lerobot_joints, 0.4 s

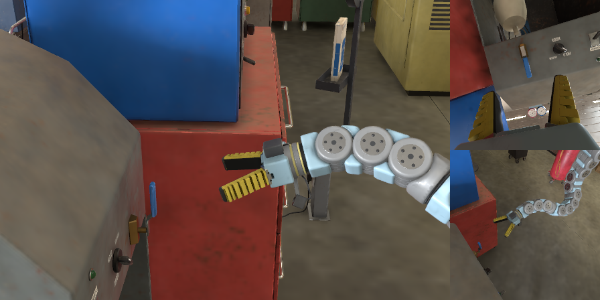R joints 17 2 -26 28 -10 -18 -46, 777 -10 979, 95 2 -31, -2 100 0, 92. Torso joints 272. Base. Camera 719 971 1533, 5 -89 -45, -100 -6 0
{"j1.pos": 17.4, "j2.pos": 2.2, "j3.pos": -26.0, "j4.pos": 28.4, "j5.pos": -9.8, "j6.pos": -17.9, "j7.pos": -45.8, "grip.pos": 100, "t1.pos": 271.7, "forward.pos": 0.0, "left.pos": 0.0, "turn_left.pos": 0.0}

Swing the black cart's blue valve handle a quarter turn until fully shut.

{"j1.pos": 17.3, "j2.pos": 2.1, "j3.pos": -25.9, "j4.pos": 28.5, "j5.pos": -9.8, "j6.pos": -18.0, "j7.pos": -45.9, "grip.pos": 100, "t1.pos": 271.7, "forward.pos": 80.0, "left.pos": 1.1, "turn_left.pos": 0.1}
